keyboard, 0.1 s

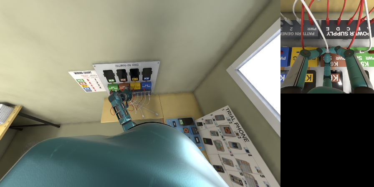R -118 700 475, -6 61 79, -89 -40 24, 10, tips 0 -13 152, 13 8 152, -10 6 149. Base. Head 22 57. Camera 909, 0 84 54, 100 0 0

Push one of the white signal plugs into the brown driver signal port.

> i3 x10 thumb 0 -1 1 index 0 1 1 middle 4 -1 -2
